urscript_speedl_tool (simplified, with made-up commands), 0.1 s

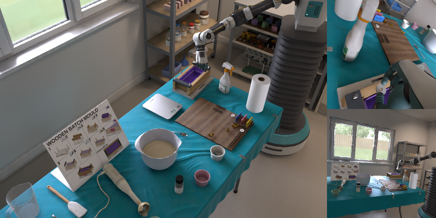R 282 1327 1877, 5 100 4, 11 4 -99, 9, tips 18 31 106, 18 64 107, 6 44 65, -10 42 58, -22 41 52. Base. Camera 1434, 0 67 74, 100 0 0

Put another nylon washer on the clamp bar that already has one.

speedl(in_tool([0.007, 0.001, 0.003, 0.00, 0.00, 0.00]), a=5)
rq_move(255)
set_thumb([0.000, 0.000, 0.000])
set_index([0.000, 0.000, 0.000])
set_middle([0.000, 0.000, 0.000])
set_ring([0.000, 0.000, 0.000])
set_little([0.000, 0.000, 0.000])
set_base([0.000, 0.000, 0.00])
